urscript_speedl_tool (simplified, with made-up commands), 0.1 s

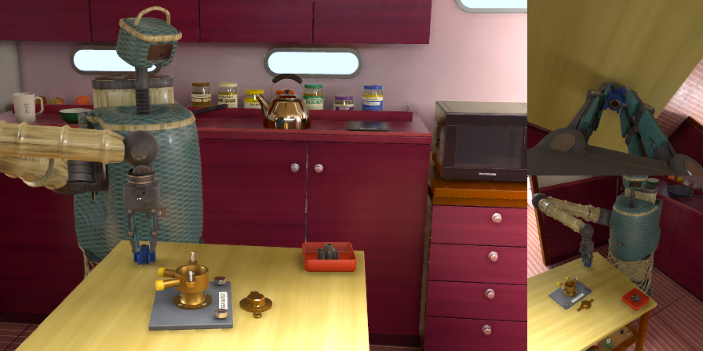R -287 558 1551, 0 100 0, -100 0 -6, 29. Base. Camera 610, 0 24 97, 100 0 0

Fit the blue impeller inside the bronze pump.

speedl(in_tool([0.000, 0.004, 0.013, 0.00, 0.00, 0.00]), a=5)
rq_move(188)
set_base([0.000, 0.000, 0.00])
